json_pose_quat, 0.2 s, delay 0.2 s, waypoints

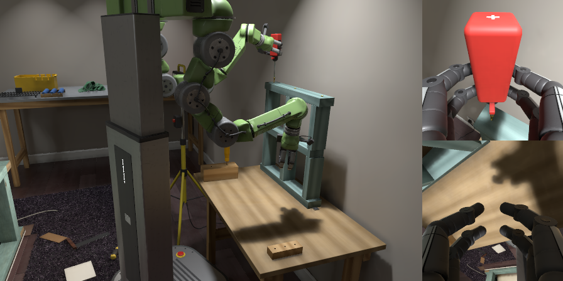R 415 -267 227, 9 19 -98, -75 -64 -19, 20, tips 19 -19 147, 18 18 147, -18 18 146, -18 -18 146. L 716 75 665, 94 12 -32, 13 -99 0, 35, tips 19 25 146, 18 -26 146, -18 -26 146, -18 25 146. Base. Camera -623 -1039 743, 60 73 -31, 77 -64 1
{"right": {"position": [0.415, -0.267, 0.227], "rotation": [0.104, -0.905, 0.412, 0.000], "gripper": 0.020, "thumb": [0.019, -0.019, 0.147], "index": [0.018, 0.018, 0.147], "middle": [-0.018, 0.018, 0.146], "ring": [-0.018, -0.018, 0.146]}, "left": {"position": [0.716, 0.075, 0.665], "rotation": [0.038, -0.812, -0.051, -0.581], "gripper": 0.035, "thumb": [0.019, 0.025, 0.146], "index": [0.018, -0.026, 0.146], "middle": [-0.018, -0.026, 0.146], "ring": [-0.018, 0.025, 0.146]}, "base": [0.000, 0.000, 0.000]}

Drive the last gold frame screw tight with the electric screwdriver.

{"right": {"position": [0.417, -0.267, 0.226], "rotation": [0.105, -0.906, 0.409, 0.002], "gripper": 0.021, "thumb": [0.019, -0.018, 0.147]}, "left": {"position": [0.719, 0.074, 0.650], "rotation": [0.037, -0.819, -0.050, -0.570], "gripper": 0.021, "thumb": [0.018, -0.004, 0.133], "index": [0.017, 0.014, 0.127], "middle": [-0.018, 0.013, 0.127], "ring": [-0.019, -0.015, 0.126]}}
